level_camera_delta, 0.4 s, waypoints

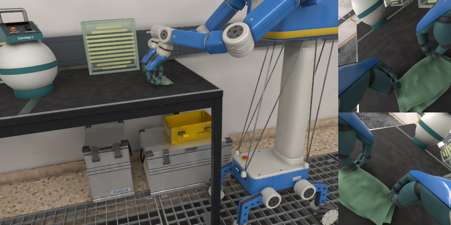R -102 321 1331, 25 97 -6, -94 23 -25, 0, tips 15 44 122, 20 57 124, 4 54 123. L -71 320 1202, 19 96 20, 95 -23 19, 0, tips 17 -42 123, 22 -56 125, 5 -54 123. Base. Camera 1172, -2 37 93, 100 6 0

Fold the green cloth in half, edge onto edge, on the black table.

R491504498499500503500t503517492i500486494m500498499 L491503498499500503500t501481491i498516493m500504498 B500500500
